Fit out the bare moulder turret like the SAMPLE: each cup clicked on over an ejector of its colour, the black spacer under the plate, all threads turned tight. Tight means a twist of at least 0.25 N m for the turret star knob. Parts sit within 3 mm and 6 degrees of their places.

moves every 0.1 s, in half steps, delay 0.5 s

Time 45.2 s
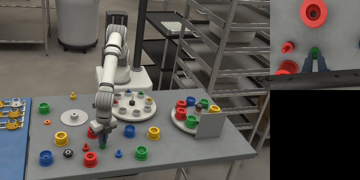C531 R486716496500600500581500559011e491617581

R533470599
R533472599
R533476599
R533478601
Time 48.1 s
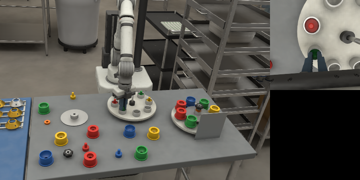C531 R506709555500600500581500559011e499587624

R500476500
R498464496
R486460479500502500500
R472466455500504500500
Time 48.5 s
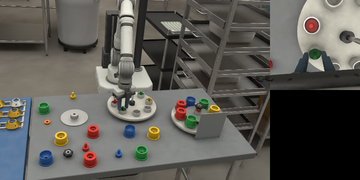C531 R506708555500600500581500559043e499587624

R456478428500508500500
R448488407500508500500
R441496398500510500500
R439502398500510500500
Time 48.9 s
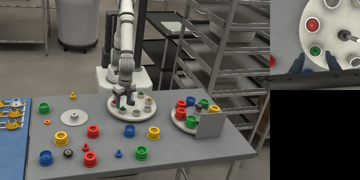C531 R505702554500600500581500559054e498586627

R439506398498510502500
R441510398498508502500
R441514398498508502500
R441516400500510500500
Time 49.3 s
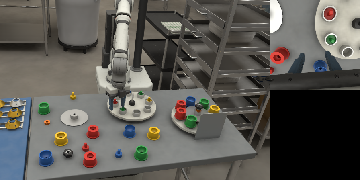C531 R495699537501600501584499554054e495590616

R441520400500510500500
R443524400498510500500
R448528411498508500500
R456530426498506500500
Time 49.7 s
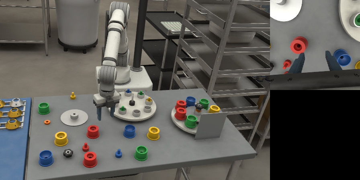C531 R483700517500600500587500549054e490600599

R470528449498504502500
R485524471
R495514490
R498506498500500500500
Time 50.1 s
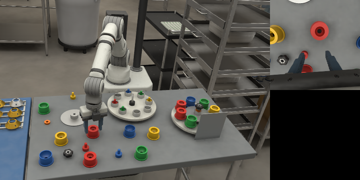C531 R472705497501600500590499543054e484614584

hold
hold
hold
hold
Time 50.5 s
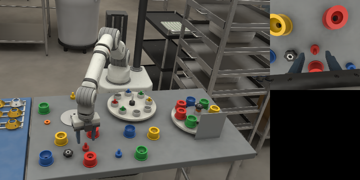C531 R468710490500600500591500541054e482622578

R502512500500500500460
R502526500500500500460
R500532500500500500460
R498526500500500500460
R500514500500500500463
R500506500
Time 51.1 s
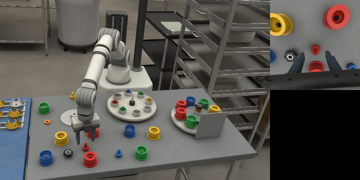C531 R468710490500600500591500541054e482622577

hold
hold
hold
R500496502
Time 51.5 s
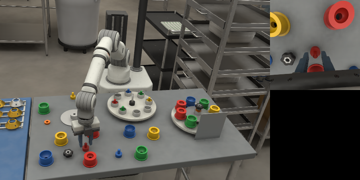C531 R468715490500600500591500541028e482624576

R501480506
R505460516
R514444545
R523438574
